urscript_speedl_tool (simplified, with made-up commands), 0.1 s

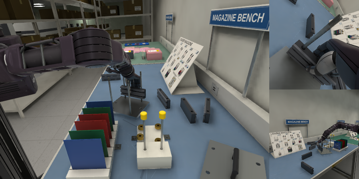R -35 342 718, 0 100 -2, 39 2 92, 18, tips 13 23 105, 18 54 105, 3 53 105, -11 52 102, -23 51 92. Base. Camera 415, -2 43 90, 100 6 0

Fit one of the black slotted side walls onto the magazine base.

speedl(in_tool([0.002, 0.007, 0.053, 0.00, 0.00, 0.00]), a=5)
rq_move(243)
set_thumb([0.000, 0.000, 0.000])
set_index([0.000, 0.000, 0.000])
set_middle([0.000, 0.000, 0.000])
set_ring([0.000, 0.000, 0.000])
set_little([0.000, 0.000, 0.000])
set_base([0.000, 0.000, 0.00])
